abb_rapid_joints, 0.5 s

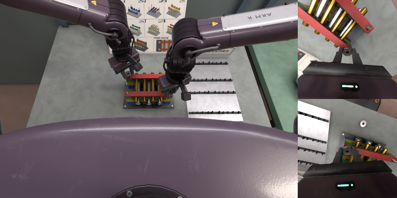R joints 96 31 -110 120 -73 -4 156, 362 -91 135, 0 0 -100, -36 93 0, 29. L joints 112 19 -131 105 -53 12 -152, 450 93 136, 0 0 -100, -59 81 0, 29. Torso joints 841. Base. Head 0 68. Camera 113 0 671, 37 0 -93, 0 -100 0
T_ROB_R: MoveAbsJ [95.9,30.7,-110.3,119.8,-72.5,-4.2,156.5], vmax, fine, tool0;
T_ROB_R: g_MoveTo 28.7;
T_ROB_L: MoveAbsJ [112.2,19.1,-130.9,104.6,-53.0,12.4,-152.2], vmax, fine, tool0;
T_ROB_L: g_MoveTo 29.4;
Set_torso [841.1];
Set_base [0.0,0.0,0.0];
Set_head [0.0,67.9];

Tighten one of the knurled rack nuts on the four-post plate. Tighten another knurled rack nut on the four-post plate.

T_ROB_R: MoveAbsJ [96.8,30.4,-111.3,120.0,-71.7,-3.7,139.2], vmax, fine, tool0;
T_ROB_R: g_MoveTo 43.7;
T_ROB_L: MoveAbsJ [109.9,20.6,-128.0,104.0,-56.0,11.1,-136.2], vmax, fine, tool0;
T_ROB_L: g_MoveTo 36.6;
Set_base [0.2,0.0,0.0];
